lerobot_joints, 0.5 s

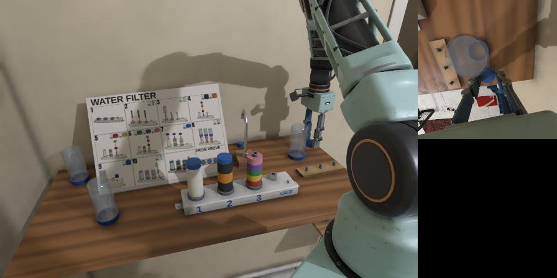R joints 37 53 -27 81 27 53 -137, 372 -475 913, 0 0 -100, 91 -41 0, 39. Torso joints 414. Base. Camera 0 335 1367, 67 -58 -47, -68 -74 -5
{"j1.pos": 37.2, "j2.pos": 53.0, "j3.pos": -27.1, "j4.pos": 80.8, "j5.pos": 27.1, "j6.pos": 52.6, "j7.pos": -137.4, "grip.pos": 28, "t1.pos": 413.6, "forward.pos": 0.0, "left.pos": 0.0, "turn_left.pos": 0.0}

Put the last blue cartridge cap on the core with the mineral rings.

{"j1.pos": 34.9, "j2.pos": 41.5, "j3.pos": -31.3, "j4.pos": 81.0, "j5.pos": 22.6, "j6.pos": 63.7, "j7.pos": -140.2, "grip.pos": 21, "t1.pos": 413.8, "forward.pos": -0.1, "left.pos": -0.1, "turn_left.pos": 0.0}
